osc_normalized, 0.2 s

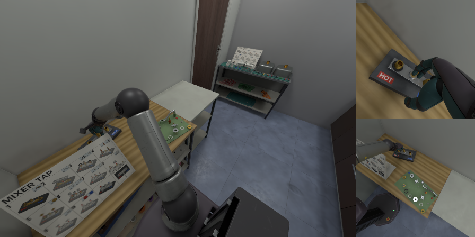R 708 21 139, 2 1 -100, 96 26 2, 55, tips 15 12 125, 24 81 125, 6 82 126, -10 41 65, -21 39 59. Base. Camera -4 90 756, 46 -56 -68, -77 -64 0

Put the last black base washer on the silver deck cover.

[-0.212, -0.212, 0.026, 0.000, 0.000, 0.000, -0.14, 0.000, 0.000, 0.000, 0.000, 0.000, 0.000, 0.000, 0.000, 0.000, 0.000, 0.000, 0.000, 0.000, 0.000, 0.000, 0.000, 0.000, 0.000]
